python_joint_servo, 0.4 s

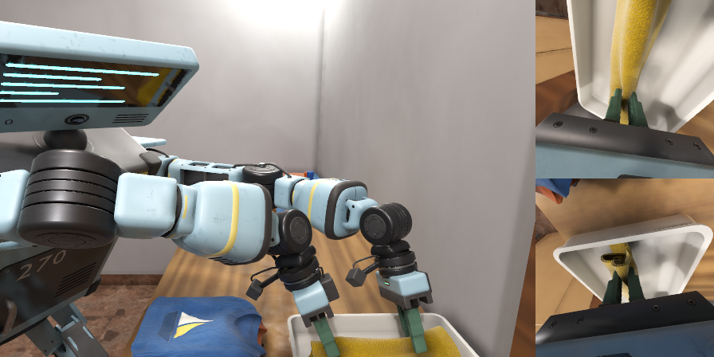R joints 140 -8 -121 64 -83 57 44, 646 72 53, 41 5 -91, -44 88 -16, 12. L joints 123 12 -93 36 95 -64 -127, 776 150 50, 34 -21 -92, -43 83 -35, 13. Torso joints 304. Base. Camera 761 -451 455, -40 89 -22, 91 41 2
right.servo_j([2.449, -0.133, -2.116, 1.125, -1.446, 0.994, 0.774])
right.gripper.move(0.012)
left.servo_j([2.146, 0.211, -1.621, 0.636, 1.660, -1.117, -2.210])
left.gripper.move(0.013)
torso.move(0.304)
base.move(0.000, 0.000, 0.000)

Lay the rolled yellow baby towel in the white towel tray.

right.servo_j([2.428, -0.186, -2.125, 1.087, -1.450, 1.016, 0.787])
right.gripper.move(0.007)
left.servo_j([2.138, 0.252, -1.636, 0.697, 1.636, -1.123, -2.194])
left.gripper.move(0.008)
